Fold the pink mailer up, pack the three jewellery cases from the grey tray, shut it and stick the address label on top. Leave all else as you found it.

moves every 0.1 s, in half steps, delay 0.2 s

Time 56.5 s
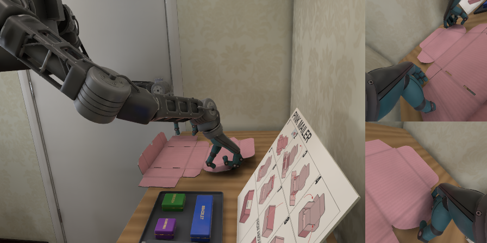C517 R524613477479598498597521512034t515513610i515581610m506544574r490540566e452530412 L494608566501600500404501528061t515491625i521415625m504415625r488414622e385547597

L502520517500482500500
L499524507
L500520503
hold
L500504500
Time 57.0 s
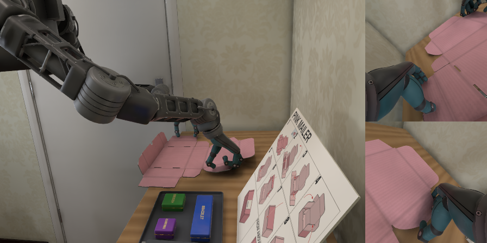C517 R524613477479598498597521512034t515513610i515581610m506544574r490540566e452530412 L495612569501600500402501517062t515492625i521415625m504414625r488414622e384549594

hold
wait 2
L495502496500496500500t500497500i500502500m500501500r500504500
L491504495500494500500t501485499i500509500m500505500
Lt502470495i500517499m500509499r500503500
L497504497500498500500t505460489i500523496m500513497
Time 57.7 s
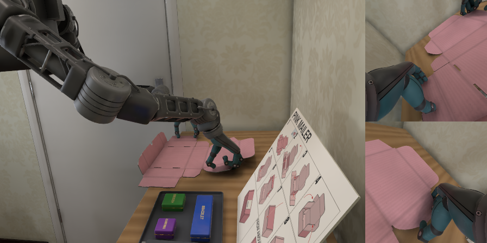C517 R524613477479598498597521512034t515513610i515581610m506544574r490540566e452530412 L494613569501600501401501516058t513489625i521417625m504416625r488417622e383550593

Lt501507500i500495500m500499500
L500500500i500487501
hold
Lt499513501i500492500
Lt499507500i500498500
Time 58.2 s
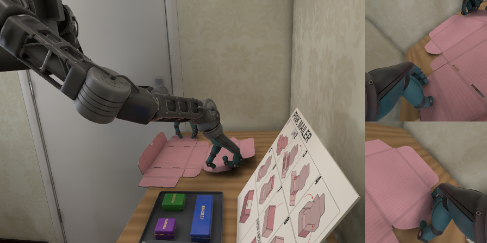C517 R524613477479598498597521512034t515513610i515581610m506544574r490540566e452530412 L494613569501600501401501515050t515484624i521419625m504419625r488418622e382550592

L498508499i501500500
L500514500t500505500i500501500
L497522500t500504501
L494530501
L490538500t499500501
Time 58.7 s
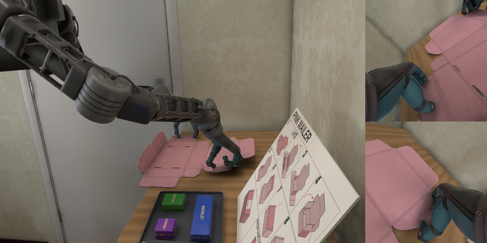C517 R525613477479598498597521512034t515513610i515581610m506544574r490540566e452530412 L495613569501600500401501515059t516492624i521418625m504418625r488418622e383550592

L488544498t498498501
L486546499t498496501
R494502498 L483546499t499488500i500505500m500502500
L480546499t500476498i500510499m500505499
Lt501464495i500516498m500508499
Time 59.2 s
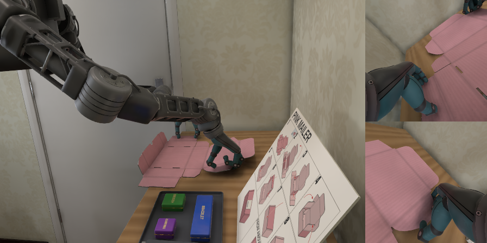C517 R525613478480598498597521512034t515513610i515581610m506544574r490540566e452530412 L496613569500600500401500514061t517496624i521420625m504420625r488418622e385550592

hold
R488480498500498500500 L483548499t500468496i500512499m500502500
R480450502499496494500 L487548497t499476498i500500501m500498501
R471428504500496490500i500499500 Lt499483499i500493502m500496501
R462424505503498487500 L490544497t498487500i500490502m500494502
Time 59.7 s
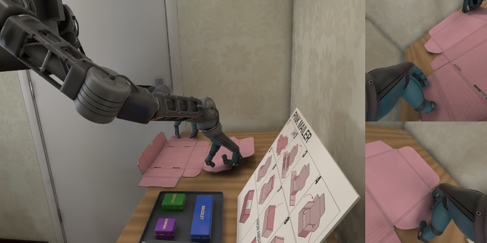C517 R522607478482598497597518514034t515513610i515581611m506544574r490540566e451529409 L495613569498600500401498514045t517490624i521434623m504427624r488418622e385550592

R455428504503498487500 Lt498490500i500489502
R449432505501500486500e486488454 Lt498492500i500488502m500494501
R442438507501500483500e485490459 Lt498493500m500494501
R436444509502500481500i500498499 Lt498493500i500489501m500494501
R426454511502500481500 Lt498494501i500488502
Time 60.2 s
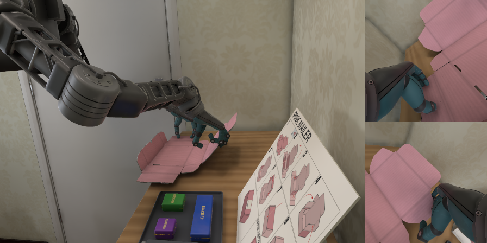C517 R512591481494600499599506514034t515513610i515581611m506544574r490540566e448526397 L495613569499600500401499515049t517492624i521431624m504424624r488418622e384550592

R423458512502500481500 L487544497
R420466512502500481500i501497499
R417476512501500483500e476514485 Lt499494500m500497501
R413488514503498484500i501496499e478514489
R413494514503496487500
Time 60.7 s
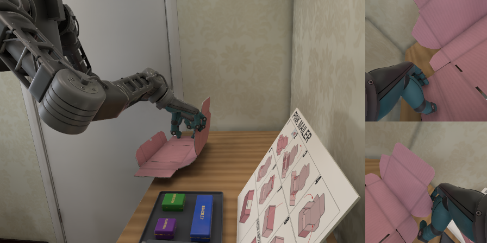C517 R494581484511599502598489514034t515513610i515581610m506544574r490540566e441529391 L495613569499600500401499515053t516493624i521428624m504422624r488418622e384550592

R420502512500494490500
R431506511501492493500i500497500
R447508508501492496500
R461506504500494497500 Li500491501
R476506501498496499500
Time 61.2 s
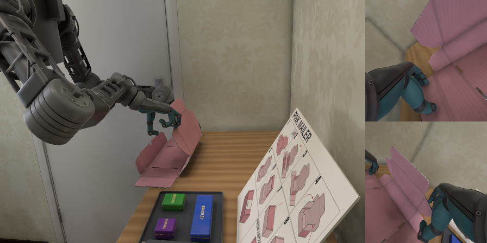C517 R477580488520598505596480519033t515513610i515579610m506544574r490540566e436533389 L495613569500600500401500515053t516493623i521428624m505421624r488418622e384550592

hold
R494502498i500499500 Li500491501
Lm499497501
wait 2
R497502497
Ri500499500 L486546499502500501500
Ri500500501 L488546498503500505500
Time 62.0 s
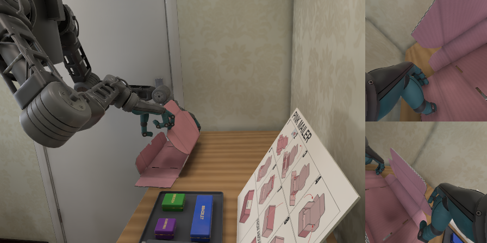C517 R474581488520598505596479521033t515513610i515579610m506544574r490540566e435534389 L495613569500600500401500515053t516493623i521427624m504421624r488418622e384550592

L488548498504500508500
L486548499502498510500
Ri500499500 L483548499502498510500
Ri500499499
Lm500495502
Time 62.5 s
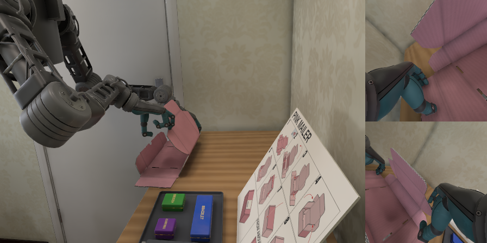C517 R474581488520598505596479521034t515513610i515580611m506544574r490540566e435534389 L496613569497600501401497514052t516494624i521429623m504423623r488418622e386550592

hold
R497502497499498504500
R503500497499490514500
R509496495498482524500e524466483 L480550499
R515494494497478529500
R515496494496476530500
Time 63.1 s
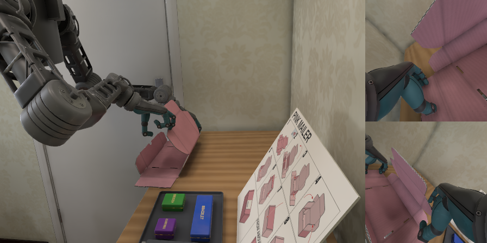C517 R475581488512599505596488527034t515513610i515580610m506544574r490540566e437531387 L496613569498600501401498514052t516494624i521429623m504423623r488418622e386550592

R514500496496476530500
R516502493496476530500
R518504491494476529500
R519506492494474529500
R522510495493474528500
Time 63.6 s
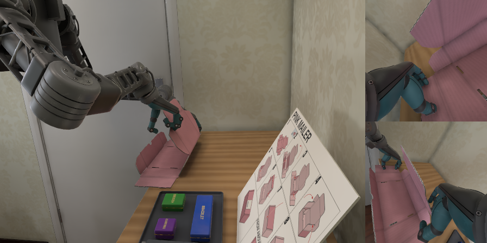C517 R479580487486599501588513546034t515513610i515580610m506544574r490540566e443522386 L496613569498600501401497514052t516494624i521430623m504423623r488418622e386550592

R526516493492474525500
R532528493492472522500i500500501
R529534493493472518500
R498530499499482504500
R463520504506494489500
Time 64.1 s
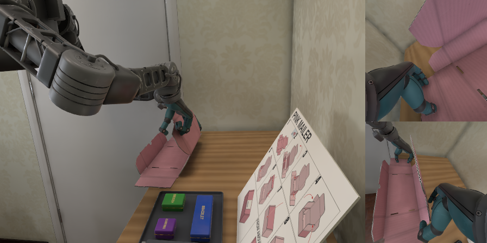C517 R487585486467594488569533565034t515513610i515580611m506544574r490540566e450519392 L496613569498600501401497514052t516494624i521430623m504423623r488418622e386550592

R441518506511502483500e470512467
R439516504511506480500e467514468
R439518504512508479500e462520474
R441520506511508480500t500500499
R447520505510506482500i500499500
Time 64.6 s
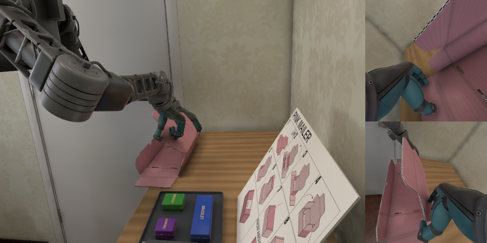C517 R476589488482598498575515565034t515513610i515581611m506544574r490540566e444522386 L496613569497600501401497514052t516494624i521430623m504423623r488418622e386551592

R455518504507506485500
R466514500506506489500
R477510499
R487506497501502496500i500498499
R491504498
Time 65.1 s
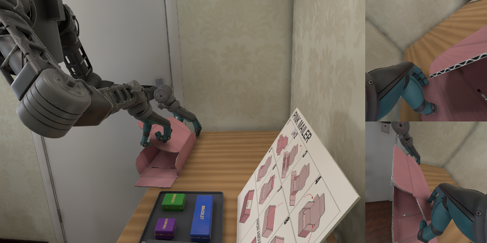C517 R469592490492600503578504562034t515513609i515581611m506544574r490540566e437527383 L496613569498600501401497514052t516494624i521430623m504423623r488418622e386550592

R493504496500500500500
Ri500498500
hold
hold
R491520492498496499500
R489534488495490496500
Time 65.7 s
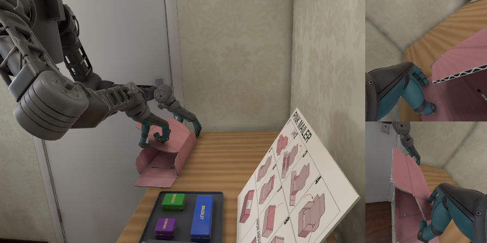C517 R468592490493600504578503562033t515513609i515580610m506544574r490540566e436528383 L496613569498600501401497514052t516494624i521430623m504423623r488418622e386550592

R496538489490484502500
R511526496484478510500i500500501
R522518502481474513500i500501501
R519520505479476513500
R511526512479488513500i499503501e545496550
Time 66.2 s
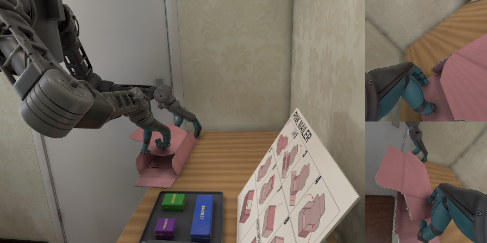C517 R470599489489599493568512573032t515513609i516577610m506544574r490540566e440527387 L496613569498600501401497514052t516494624i521429623m504423623r488418622e386550592

R500528518479500513500i499504501
R494520513485504509500
Ri499505502
R495504496499500502500i499505502
Ri499506502
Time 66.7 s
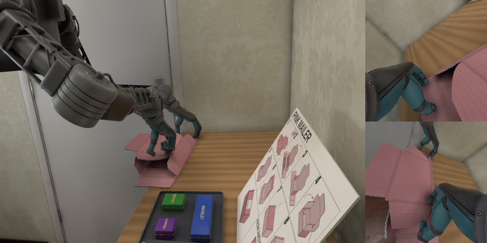C517 R471603491482596480563527573032t515513609i516578609m506544574r490540566e447527396 L496613569498600501401497514052t516494624i521429623m504423623r488418622e386551592

hold
Ri499506502
Ri499507502
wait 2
R497490485509502495500i499507501
R495474475519504490500
R489462473520516488500
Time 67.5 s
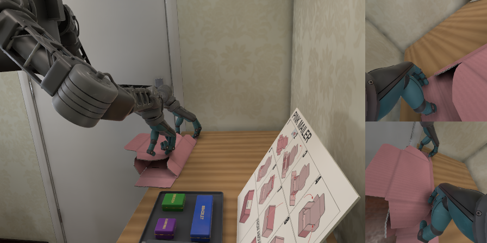C517 R471603491482596480563527573034t515513609i515580610m506544574r490540566e447527395 L496613569498600501401497514052t516494624i521429623m504423623r488418622e386551592

R486458483519528490500
R489454488512536495500i500498500
R497448487504538498500i500497500
R514442486496538505500i500496500
R529444480491536508500i500496500
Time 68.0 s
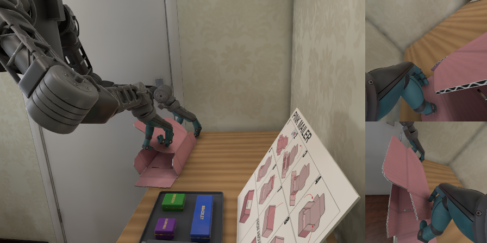C517 R470592488488599497578511561036t515513609i514585611m506544574r490540566e440526385 L496613569498600501401497514052t516494624i521429623m504423623r488418622e386551592

R550452471492536504500e521484509
R563468461493538496500e514484501
R559488450499536486500i500499499e496488486
R545502446502530478500
R527512445505524475500
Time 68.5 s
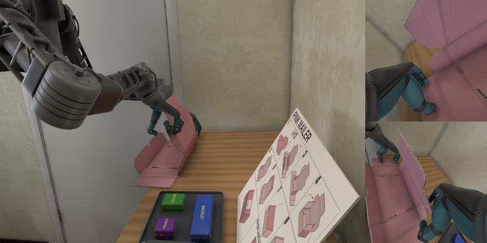C517 R482581482486599496594514532034t515513609i515581611m506544574r490540566e442523385 L496613569498600501401497514052t516494624i521429623m504423623r488418622e386550592

R517514452503518477500
R509512464502512481500
R505510475502508488500
R501506486502504494500
R499504492500502497500
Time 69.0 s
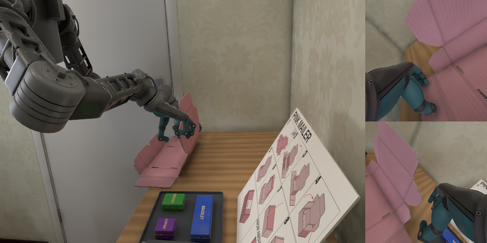C517 R489583470505600501599495515034t515513609i515580610m506544574r490540566e435523379 L496613569498600501401497514052t516494624i521429623m504423623r488418622e386550592

hold
hold
hold
R452510492502506488500
R408518492502512476500e455528489
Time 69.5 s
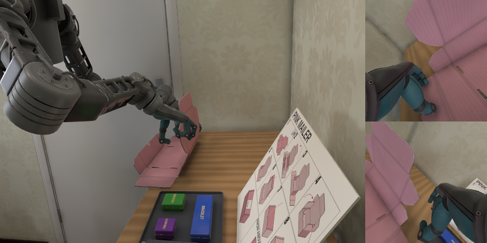C517 R489583470507600501599493514034t515513609i515580610m506544574r490540566e435523378 L496613569498600501401497514052t516494624i521429623m504423623r488418622e386550592

R384522515502514473500e454548509
R395514543503512474500e468562539
R399510562502510478500e473572561
R403512568501508480500e476574573
R419512579500506482500e479572589
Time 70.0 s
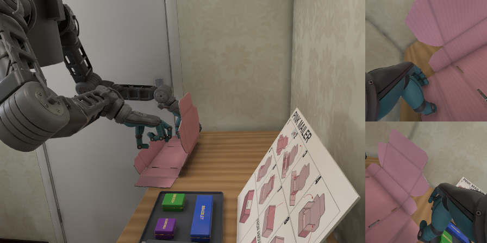C517 R467587476527596502596473504034t515513609i515580610m506544574r490540566e426535383 L496613569497600501401497514052t516494624i521429623m504423623r488418622e386550592

R439514590500504482500e487564601
R471514601500504487500e496552608
R497514607500502490500e504540612
R515512608499500492500e508530610
R516516606499500492500e506520609
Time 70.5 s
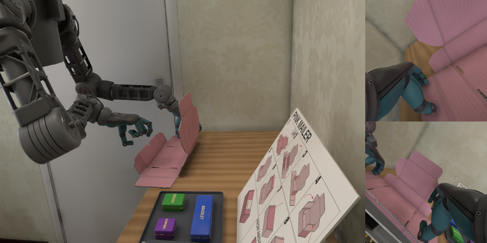C517 R456589501541591501591459501034t515513609i515580610m506544574r490540566e423550409 L496613569497600501401497514052t516494624i521429623m504423623r488418622e386550592

R514526602501500493500e502514605
R512540593501498493500e496508596
R507570560e488506568
R508588525500500500500e487504538
R523560498500500510500
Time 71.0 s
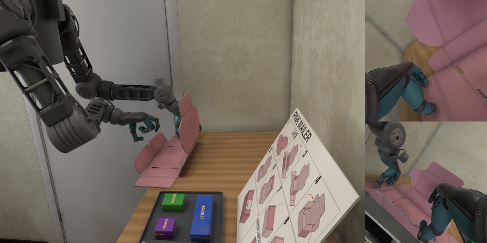C517 R461598525547588501588453501034t515513609i515580610m506544574r490540566e423554434 L496613569497600501401497514052t516494624i521429623m504423623r488418622e386550592

R541512487502500517500
R555484483502498517500
R555486481500498516500
R556498482500500513500
R554510482500500510500e526488490
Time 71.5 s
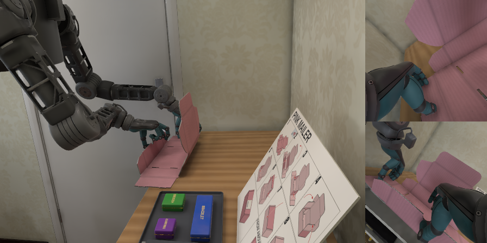C517 R471603524537593501593463501035t516512609i515580610m506544574r490540566e426552432 L496613569498600501401497514052t516493624i521429623m504423623r488418622e386550592

R541530485t499502500
R529542487
R512536492499500502500t499502500
hold
R500516490t500499503
